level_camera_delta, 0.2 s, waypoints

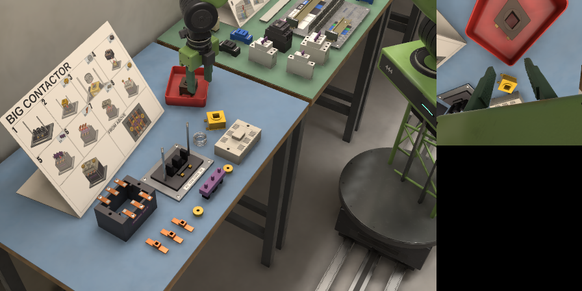R -46 949 1174, 0 100 0, 67 0 75, 58. Base. Camera 1024, 1 71 70, 100 -1 0

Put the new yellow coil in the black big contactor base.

R519501469500536500500 B500500500
